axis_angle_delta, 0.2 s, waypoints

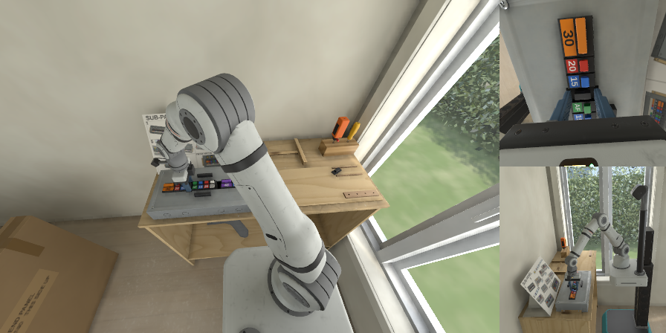R 444 373 88, 0 -1 -100, 100 0 0, 39. Base. Head -5 49. Camera 1 143 694, 65 -6 -76, -9 -100 0

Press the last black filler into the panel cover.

position: 0.0 -0.4 2.0; rotation: -0.02 -0.02 -1.00 0.3
